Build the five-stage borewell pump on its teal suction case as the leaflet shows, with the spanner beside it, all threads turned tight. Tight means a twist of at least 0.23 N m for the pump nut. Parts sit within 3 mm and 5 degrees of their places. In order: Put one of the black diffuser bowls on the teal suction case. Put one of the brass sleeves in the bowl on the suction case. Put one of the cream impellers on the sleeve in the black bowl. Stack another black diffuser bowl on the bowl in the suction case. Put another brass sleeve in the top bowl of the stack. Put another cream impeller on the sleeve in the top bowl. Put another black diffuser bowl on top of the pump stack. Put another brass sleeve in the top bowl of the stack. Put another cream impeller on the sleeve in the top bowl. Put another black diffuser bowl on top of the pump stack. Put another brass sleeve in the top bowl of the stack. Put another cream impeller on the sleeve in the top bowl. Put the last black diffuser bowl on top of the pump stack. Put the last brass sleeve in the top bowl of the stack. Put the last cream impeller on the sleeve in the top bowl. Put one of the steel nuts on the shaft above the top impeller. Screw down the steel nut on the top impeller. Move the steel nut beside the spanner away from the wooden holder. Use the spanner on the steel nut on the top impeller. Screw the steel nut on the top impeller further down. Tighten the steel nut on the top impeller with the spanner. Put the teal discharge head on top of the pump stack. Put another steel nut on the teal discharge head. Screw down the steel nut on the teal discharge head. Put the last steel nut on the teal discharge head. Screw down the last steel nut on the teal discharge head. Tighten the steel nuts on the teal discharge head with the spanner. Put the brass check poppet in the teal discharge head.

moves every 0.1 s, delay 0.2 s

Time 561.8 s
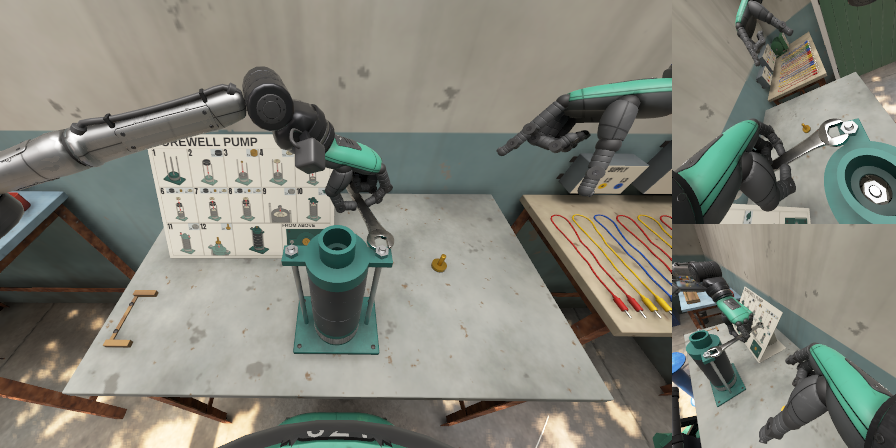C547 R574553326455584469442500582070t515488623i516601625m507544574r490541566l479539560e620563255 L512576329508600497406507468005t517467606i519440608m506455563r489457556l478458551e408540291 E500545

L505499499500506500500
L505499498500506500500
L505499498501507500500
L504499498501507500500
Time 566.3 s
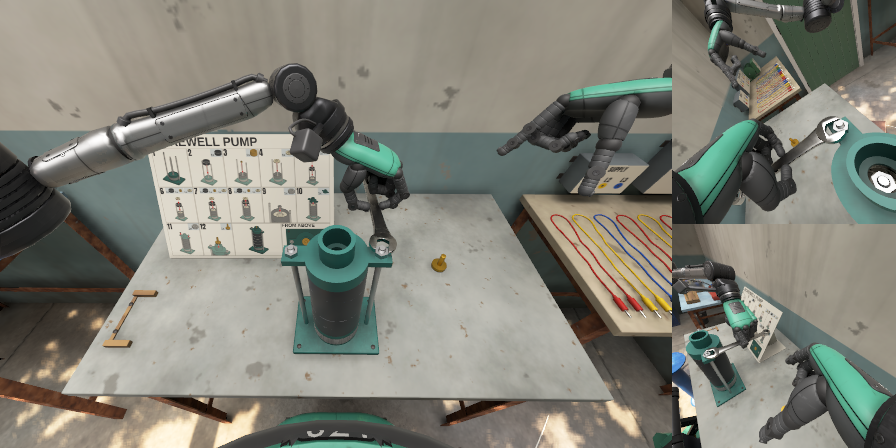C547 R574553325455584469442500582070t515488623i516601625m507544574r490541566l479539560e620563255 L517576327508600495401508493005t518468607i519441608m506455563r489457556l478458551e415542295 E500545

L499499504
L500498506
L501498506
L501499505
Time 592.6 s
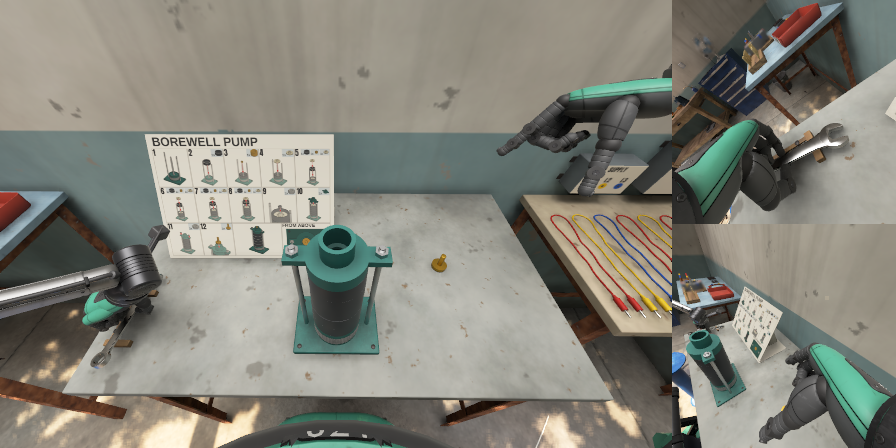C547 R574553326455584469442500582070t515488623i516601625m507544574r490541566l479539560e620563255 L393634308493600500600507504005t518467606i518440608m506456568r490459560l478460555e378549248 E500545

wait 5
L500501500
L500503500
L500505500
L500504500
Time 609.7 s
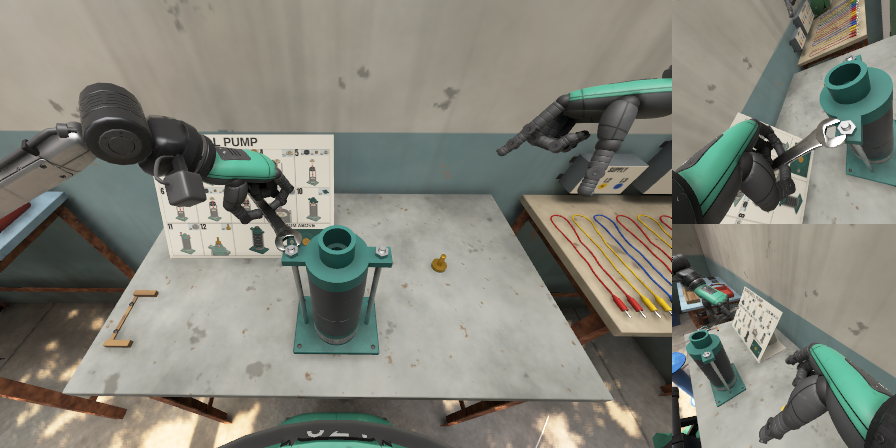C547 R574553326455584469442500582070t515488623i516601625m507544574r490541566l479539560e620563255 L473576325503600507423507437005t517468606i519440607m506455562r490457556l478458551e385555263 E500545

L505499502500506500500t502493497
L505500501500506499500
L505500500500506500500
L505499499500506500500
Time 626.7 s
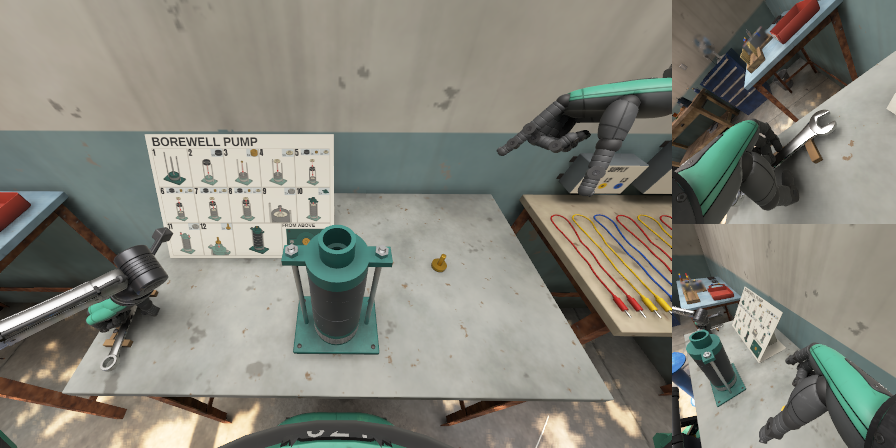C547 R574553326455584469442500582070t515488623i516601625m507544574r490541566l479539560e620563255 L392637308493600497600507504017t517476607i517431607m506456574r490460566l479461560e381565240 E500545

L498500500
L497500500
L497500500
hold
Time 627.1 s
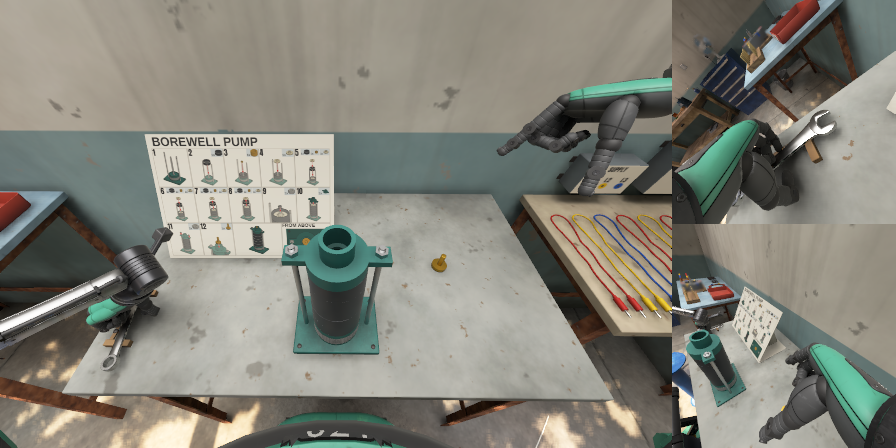C547 R574553326455584469442500582070t515488623i516601625m507544574r490541566l479539560e620563255 L392637308493600497600507504017t517476607i517431607m506456574r490460566l479461560e381565240 E500545

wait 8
Rm499500502
Ri503505499m499502516
Ri506505499m498519539
Ri507504499m499543545
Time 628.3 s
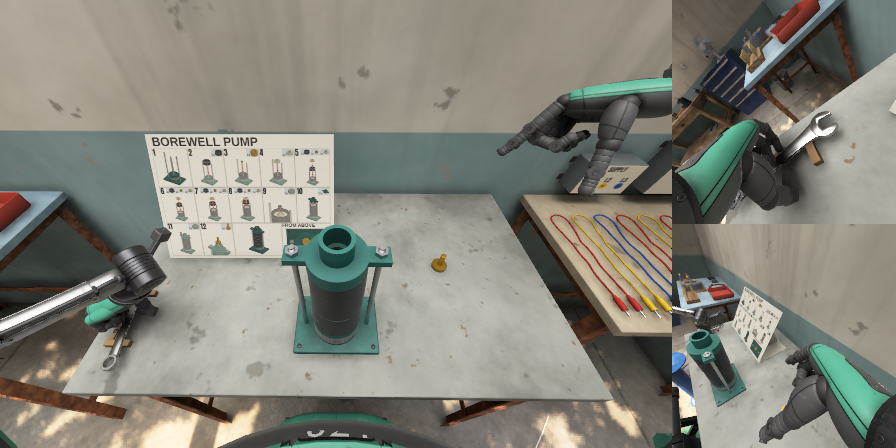C547 R574553326455584469442500582070t515488623i516601625m506544575r490541566l479539560e620563255 L391637308493600497600507504017t517476607i517431607m506456574r490460566l479461560e381565240 E500545

Rm501555531
Rm502543511
Rm502522501
hold
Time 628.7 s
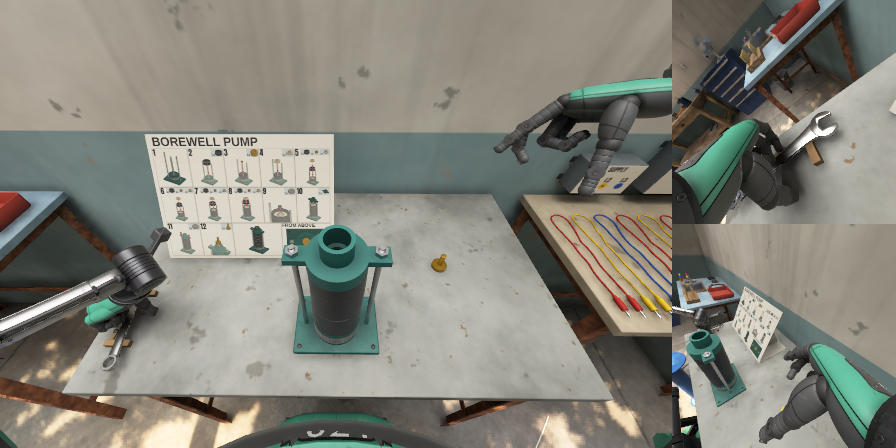C547 R574553326455584469442500582092t515488623i523606624m505584625r490541566l479539560e620563255 L391637308493600497600507504017t517476607i517431607m506456574r490460566l479461560e381565240 E500545

hold
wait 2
R499509502501500498500t500510501i500490501m500495499 L498495499
R497521504503501496500t500516501i500485501m500489499 L496490500
R495536506505502493500t500515501i500486501m500489500 L496483501
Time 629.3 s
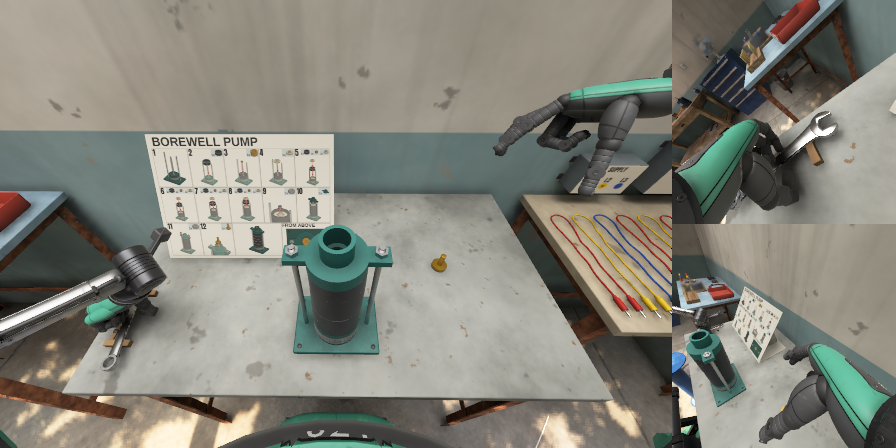C547 R574553326456584469442500582096t515488623i523605624m507606626r490541566l479539560e620563255 L391637308493600497600507504017t517476607i517431607m506456574r490460566l479461560e381564240 E500545

R494546508506502491500t500512500i501488500m500487500 L499479503500502500500
R493553510506502490500t500513500i500488500m500488500 L500480505502508499500
R493555511507502490500t500513500i500489500m500488500 L502485508503514498500
R493556511507502491500t500512500i500488500m500488500 L502488509504518498500
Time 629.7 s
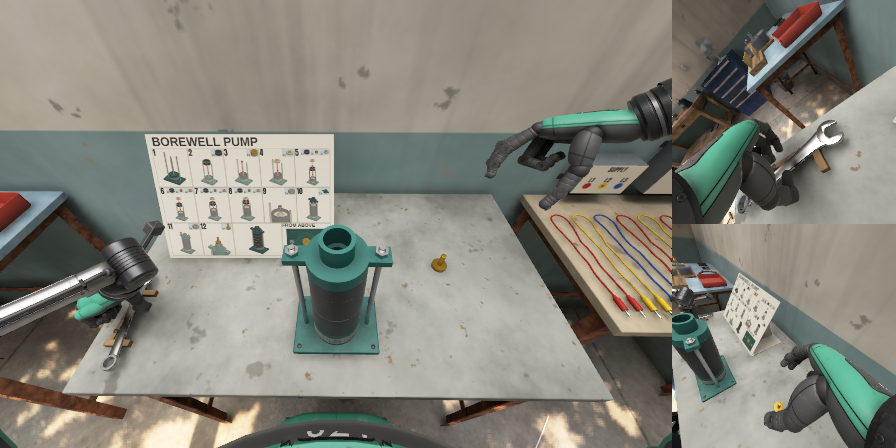C547 R572569329464590475444500583066t515507624i524586625m507590625r490541566l479539560e619568250 L390630309493600497600507502017t517476607i517431607m506456574r490460566l479461560e379559239 E500545

R493556510506502491500t500510500i500488500m500488500 L502488511505519497500
R492556511506503490500t500509500i500495500m500488500 L502489511505519497500
R492555511507503490500t500502500i500495500m500495500 L503489512505519497500
R492553510507502490500t500503500m500495500 L504488512505519497500
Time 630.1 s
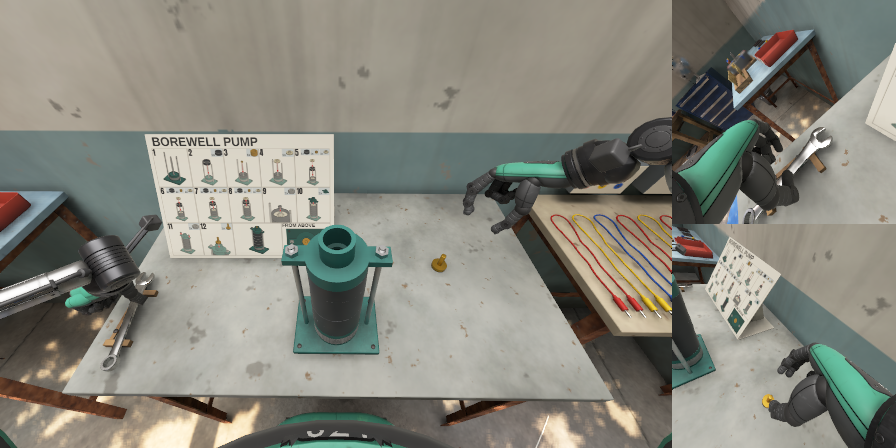C547 R570593333476596484446500584036t515522625i524571626m507574625r490541566l479539560e616574245 L391625313496600504597505477017t517476607i517431607m506456574r490460566l479461560e375548237 E500545

R493549509506502490500t501512497i499492498m499494498r500500499l500500499 L504486513506519497500
R495537507505502492500t500501500i500499500m500498500r500499500l501500500 L505484513506519497500
R497524505504502495500t501510498i500495499m500495499r500500499l500500499 L507482514505518497500
R498514503t499495501i501503501m500501501r500500501l500500501 L509478515504518497500
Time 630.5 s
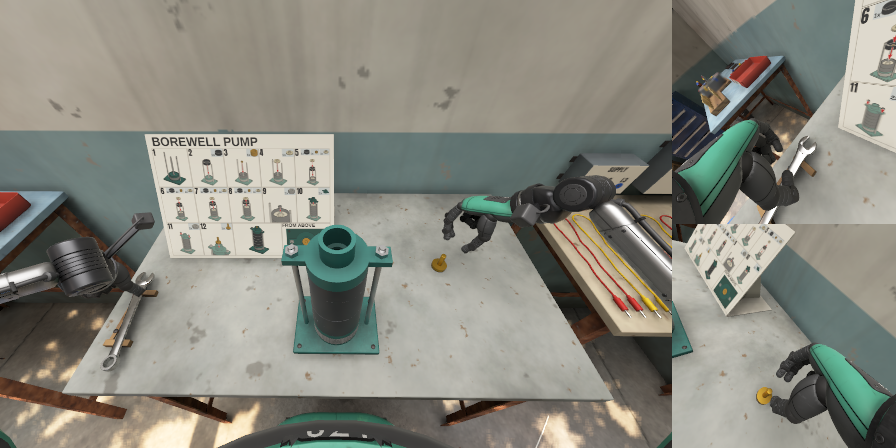C547 R567612337487599492449501586024t515528624i523566625m506567625r490540566l478539559e614578243 L393621318501599511589504455017t517476607i517431607m506456574r490460566l479461560e374538236 E500545

R499508502501500499500 L511476516504519497500
R500504501500500499500 L513472517503519496500
Ri500501500 L515469518503519495500
L518465520502519495500
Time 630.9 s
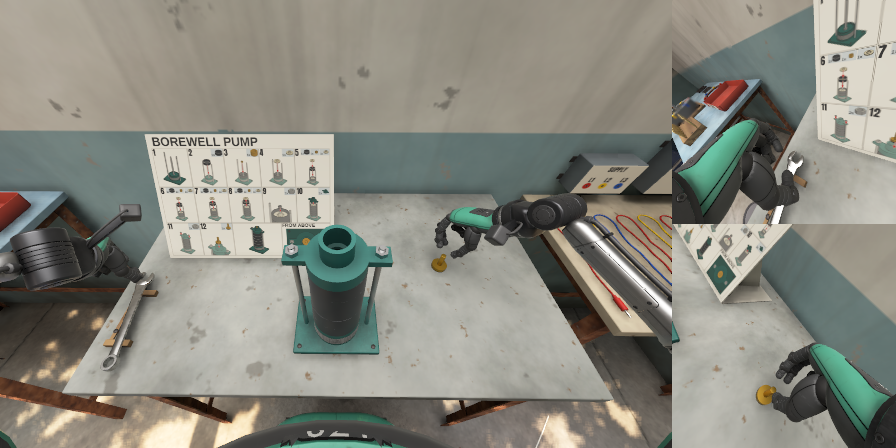C547 R567619339492600496450500586024t515527624i524567625m506567625r490540566l478539560e612581243 L397611325509598516572504431017t517476607i517431607m506456574r490460566l479461560e374523235 E500545

L520463520502519496500i500499500
L521460520502519496500
L522458517502519495500
L522458512502519495500
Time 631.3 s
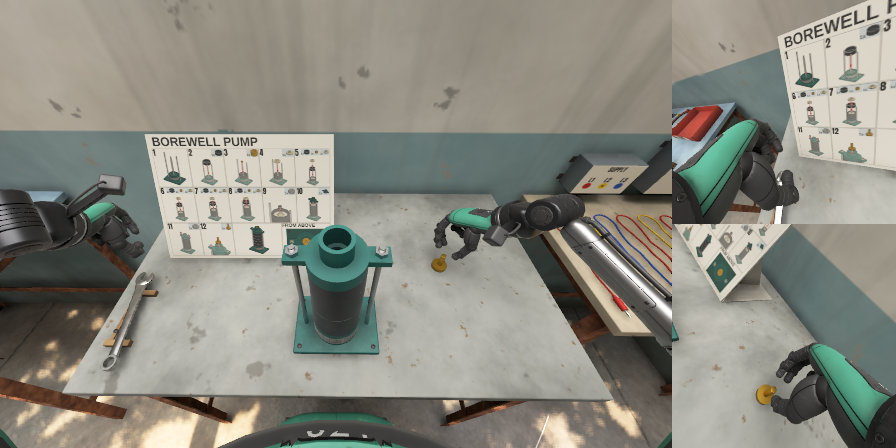C547 R567620339493600495450500587026t515526624i524567625m506567625r490540567l478539560e612581243 L404599332518597515554503416017t517476607i517431607m506456574r490460566l479461560e375517234 E500545

L522460508502519495500
L519464503501519495500
L516469499500519495500
L513475497499519495500
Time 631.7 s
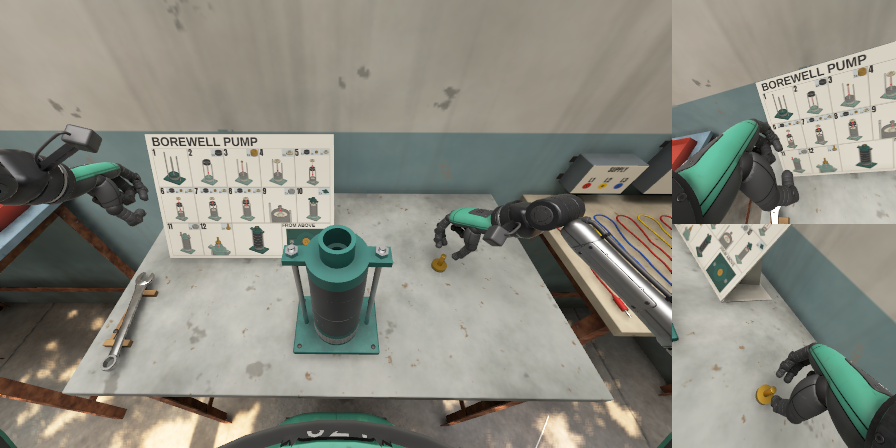C547 R567620339493600495450500587026t515526624i524567625m506567625r490540567l478539560e612581243 L414582337528596511530502405018t517476607i517430608m506456574r490460566l479461560e378509233 E500545

L511480497499519494500
L510483496498519493500
L510483494498520493500
L510483493498520494500
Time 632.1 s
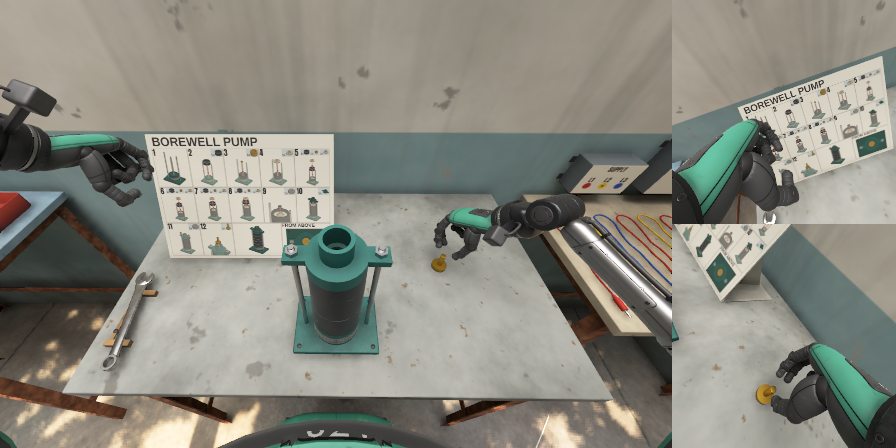C547 R567620339492600495450500587026t515526624i524567625m506567625r490540567l478539560e612581243 L420571336536593502505501400018t517476607i517430608m506456574r490460566l479461560e376512231 E500545

L510483492498520494500
L510483491498519494500
L509483490498519494500
L509483489498519495500
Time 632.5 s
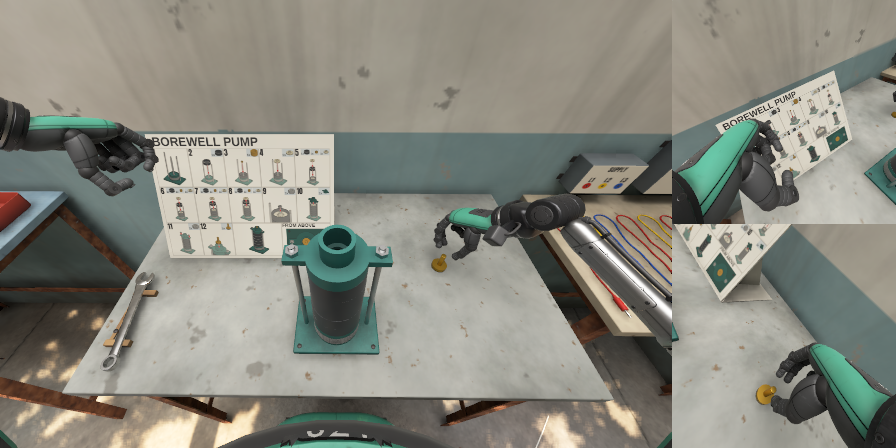C547 R567620339493600495450500587026t515526624i524567625m506567625r490540567l478539560e612581243 L424564333542590489477499403018t517476607i517430608m506456574r490460566l479461560e374525234 E500545

L509484488498519495500
L509486489498516495500
L507490491498512496500
L504494495499507498500
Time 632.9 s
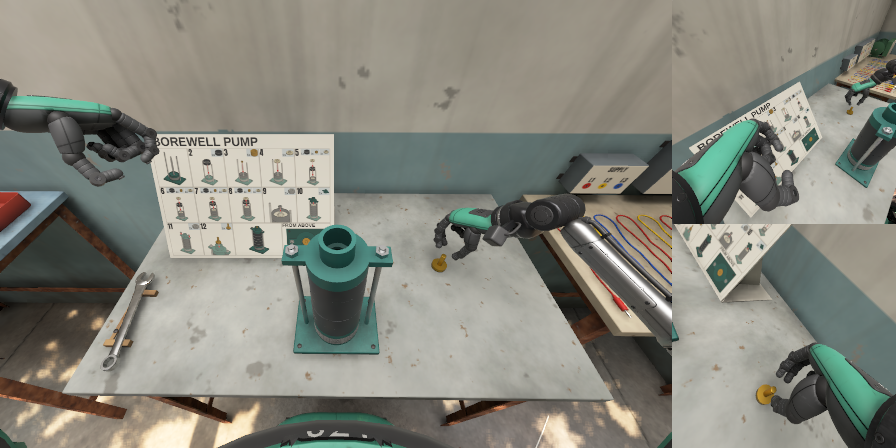C547 R567620339493600495450500587026t515526624i524567625m506567625r490540567l478539560e612581243 L428557328544586475452499412018t517476607i517430608m506456574r490460566l479461560e375542242 E500545

hold
hold
hold
R499506500
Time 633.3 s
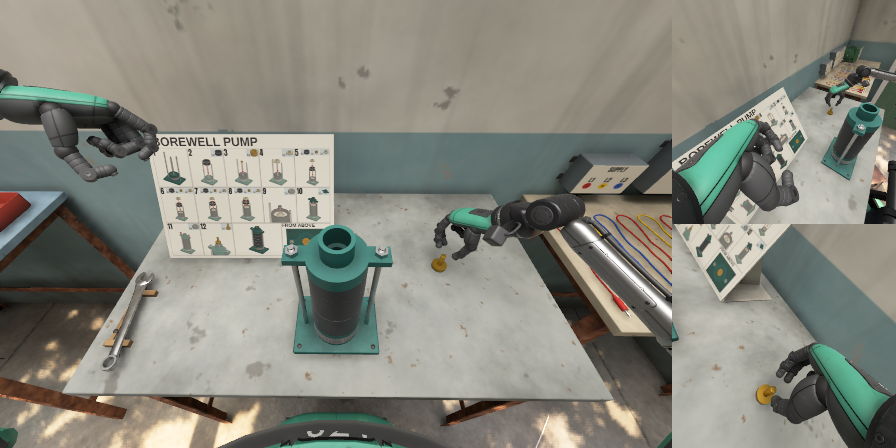C547 R567620339493600495450500587026t515526624i524567625m506567625r490540567l478539560e612581243 L429554325544584469442500418018t517476607i517430608m506456574r490460566l479461560e376547246 E500545

R499512500
R499516500
R499515500501500500500
R499514500
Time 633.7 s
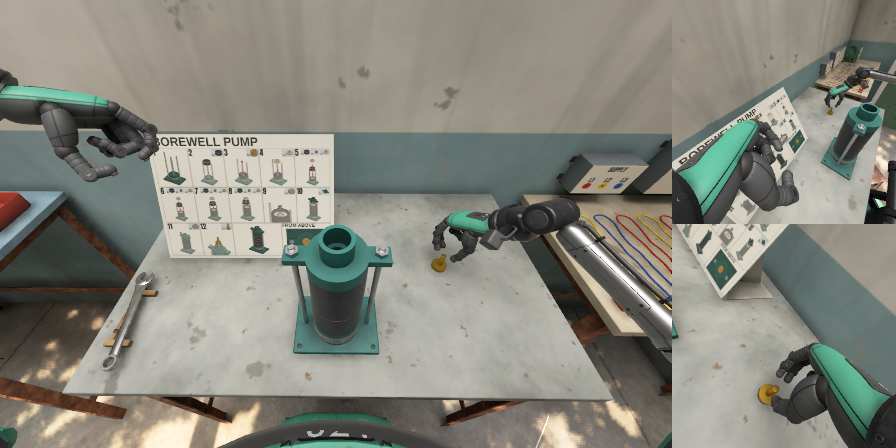C547 R566624339493600495450500587026t515526624i524567625m506567625r490540567l478539560e611582242 L429554325544584469442500418018t517476607i517430608m506456574r490460566l479461560e376547246 E500545

R499512500
R500507500
hold
hold
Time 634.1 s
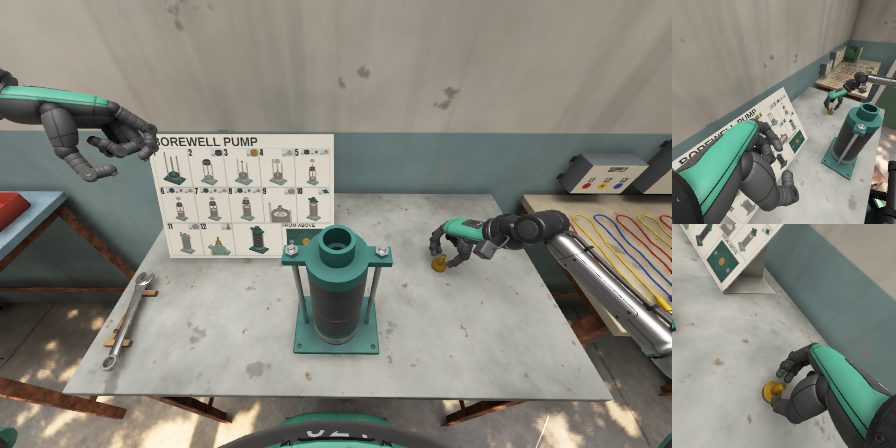C547 R566628339492600496450500587026t515526624i524567625m506567625r490540567l478539560e610583242 L429554325544584469443500418018t517476607i517430608m506456574r490460566l479461560e376547246 E500545

Rt500503500i500497500m500497500
Rt500505500i500495500m500495500
Ri500495500m500495500
Rt500504500i500495500m500495500
Rt500504500i500495500m500495500
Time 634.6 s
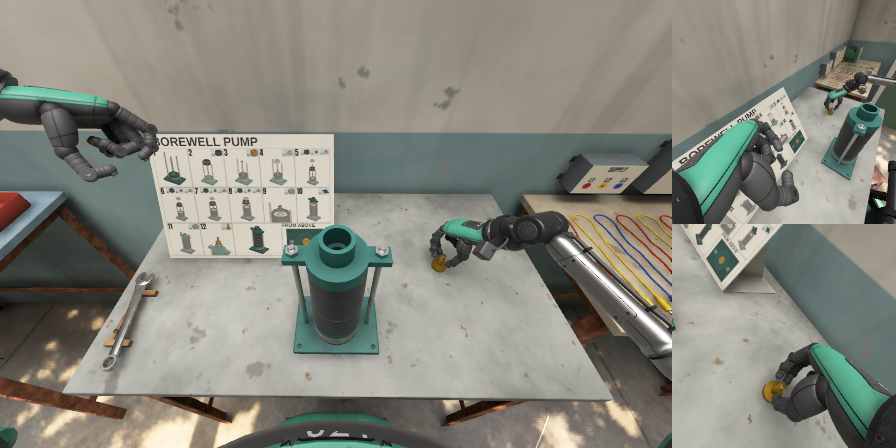C547 R566628339493600496450500587019t515530624i524564625m506563625r490540567l478539560e610583242 L429554325544584469443500418018t517476607i517430608m506456574r490460566l479461560e376547246 E500545

Rt500504500i500495500m500495500
Rt500504500i500494500m500495500
Rt500504500i500494500m500495500
Rt500501500i500494500m500499500
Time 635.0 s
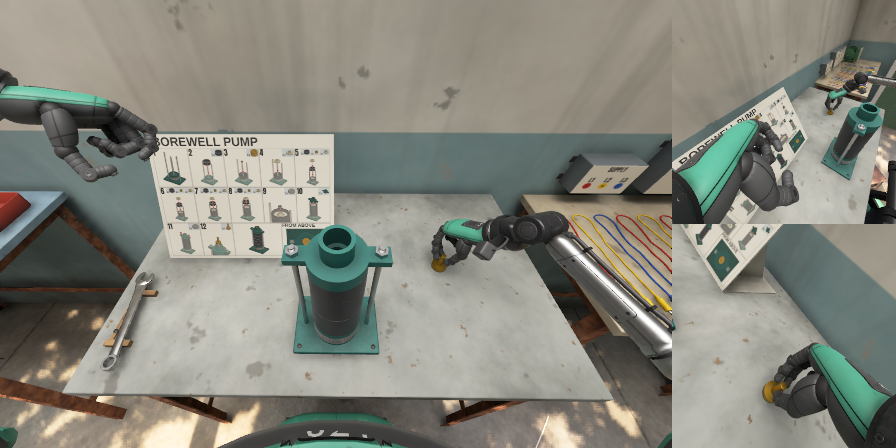C547 R566628339493600496450500587008t515534624i524558626m506557625r490540567l478539560e610583242 L429554325544584469443500418018t517476607i517430608m506456574r490460566l479461560e376547246 E500545

Rt500503499i499498499m500498499r500500499l500500499
Rt501509497i498497498m500496497r500500497l500500498
Rt501511496m500495497l501500497
Rt501510497r500500497
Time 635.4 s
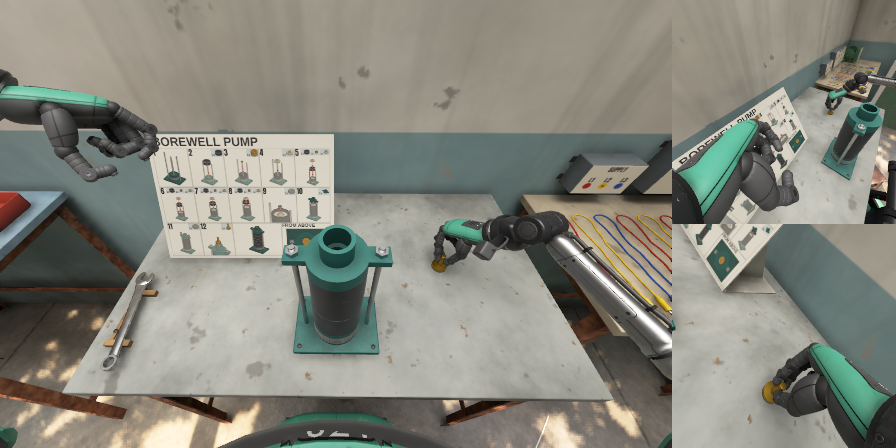C547 R566628339493600496450500587005t515535624i524554626m506556626r490540566l478539560e610583242 L429554325544584469443500418018t517476607i517430608m506456574r490460566l479461560e376547246 E500545

Ri499496498r500500497l501501497
Rr500500497
Rr500500497l500500498
Rr500500497l500500498
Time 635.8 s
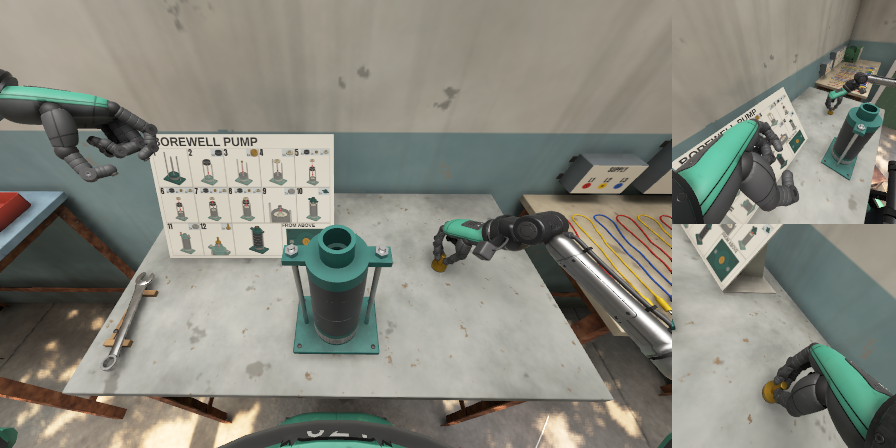C547 R566628339493600496450500587004t515536624i523554625m506556625r490540561l479540555e610583242 L429554325544584469443500418018t517476607i517430608m506456574r490460566l479461560e376547246 E500545

hold
Rr500501497l500501498
R500498500
R500491499
R498481498r499501499l500501499
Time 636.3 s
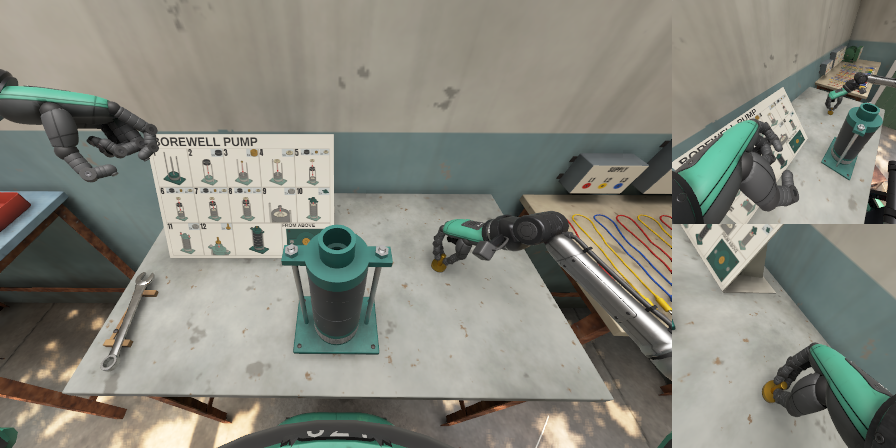C547 R566628339493600496450500587004t515537624i523555625m506556625r490541558l479541553e610583242 L429554325544584469443500418018t517476607i517430608m506456574r490460566l479461560e376547246 E500545

R494471495500499500500
R488463491
R483456487500498500500t501510496i499495498m499494497r500501499l500500499
R480451484500498499500t501512496i499494498m499493497
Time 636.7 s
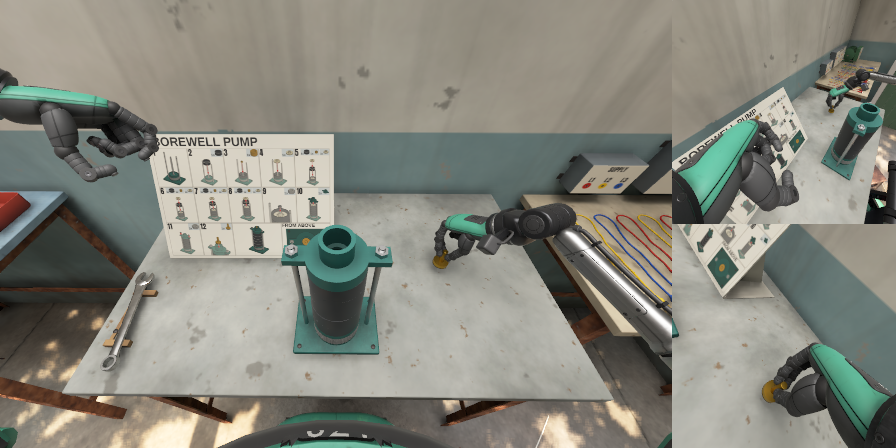C547 R565620338493600496449500586004t515537624i523555625m506556625r490542557l478542552e612581242 L429554325544584469443500418018t517476607i517430608m506456574r490460566l479461560e376547246 E500545

R477450483500498499500r500501499
R476450483500498500500
R473451483500497500500
R472452483499497500500
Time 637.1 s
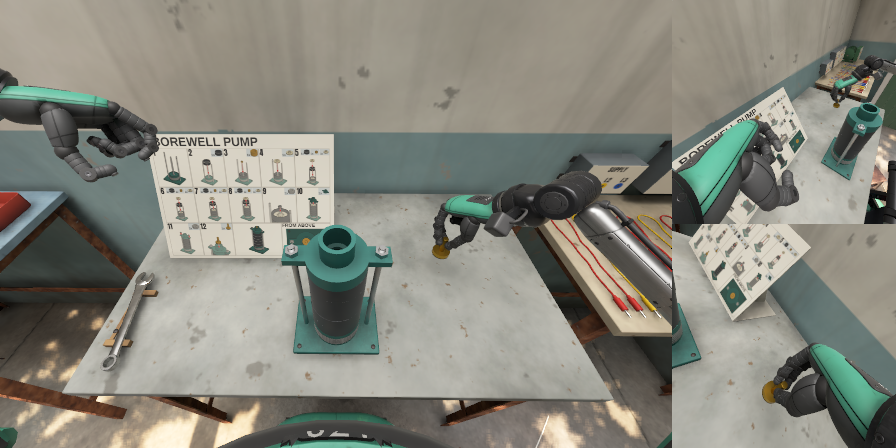C547 R558603332494600497448500585002t515537624i524554625m506555625r490542556l478542551e614577244 L429554325544584469442500418018t517476607i517430608m506456574r490460566l479461560e376547246 E500545

R469454483499497501500
R467456483499496502500
R465457483499496502500
R463459484499496501500e478497541
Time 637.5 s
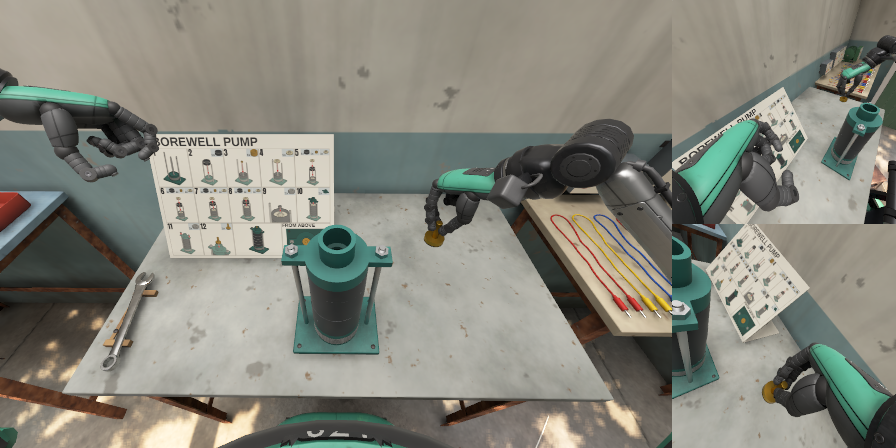C547 R546584325494600496445500583002t515537624i524554625m506555625r490543556l478542551e613575253 L429554325544584469442500418018t517476607i517430608m506456574r490460566l479461560e376547246 E500545

R460461485499497501500
R457463485499497501500
R454467485500497501500e477476544
R453471485501497500500t500511496e482465541
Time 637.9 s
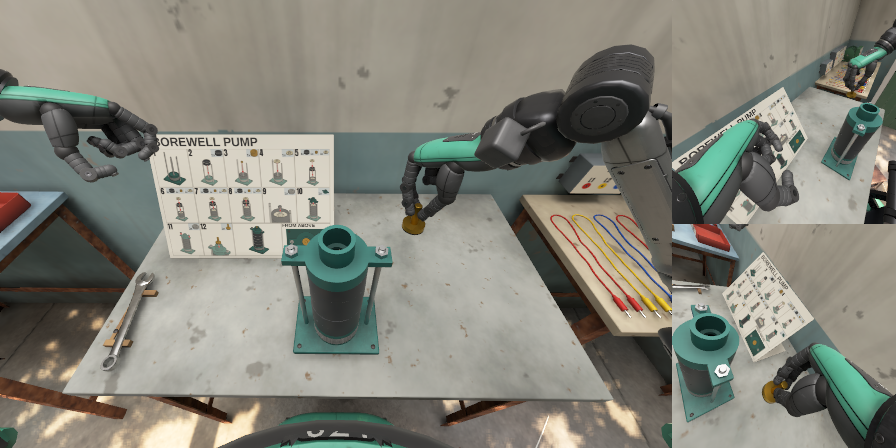C547 R531567319493600495440500580002t515537624i524554625m506555625r490543556l478542551e605573269 L429554325544584469442500418018t517476607i517430608m506456574r490460566l479461560e376547246 E500545

R454475487501497500500e478466537
R458479488500497500500e476468531
R468488491e482478520
R480496495500499500500
